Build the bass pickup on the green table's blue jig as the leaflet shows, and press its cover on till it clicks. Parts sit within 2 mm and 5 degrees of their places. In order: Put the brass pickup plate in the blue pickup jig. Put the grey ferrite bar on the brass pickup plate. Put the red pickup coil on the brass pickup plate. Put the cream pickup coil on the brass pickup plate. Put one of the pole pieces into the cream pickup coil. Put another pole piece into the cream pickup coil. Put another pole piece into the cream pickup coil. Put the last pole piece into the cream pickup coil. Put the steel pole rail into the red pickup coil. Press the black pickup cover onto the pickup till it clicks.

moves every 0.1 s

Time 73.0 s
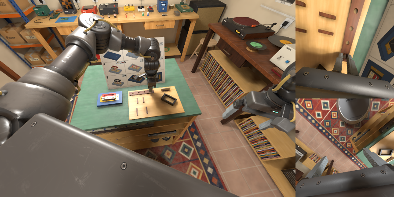C555 R588589290500600500406500535110e640513261 L506639370500600500485500599009e454542353 E521554

hold
L500500500
L500499500
L500496500
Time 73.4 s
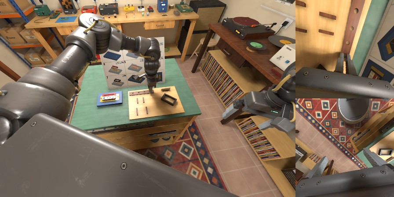C555 R588589290500600500406500535110e640513261 L506639370500600500485500599008e454542353 E521554

L499490500
L497482499
L493476498
L479475495
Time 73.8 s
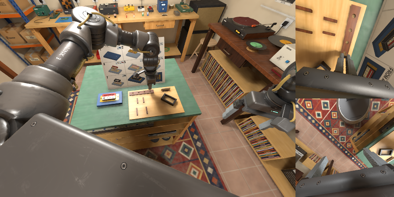C555 R588589290500600500406500535110e640513261 L505632370500600500485500599008e452537353 E521554

L464478491e460482500
L454483488e452483498
L450488487
L450492487
